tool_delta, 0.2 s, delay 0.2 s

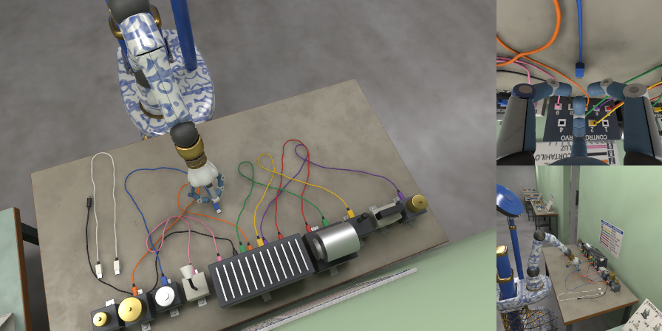R -80 1032 330, 28 83 -48, 96 -27 9, 14, tips 0 -21 135, 19 11 135, -2 1 123. Base. Camera 1086, 2 92 40, 100 -2 0

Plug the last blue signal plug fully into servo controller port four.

R507497511500500500516t500498499i501500498m482511509 B500500500
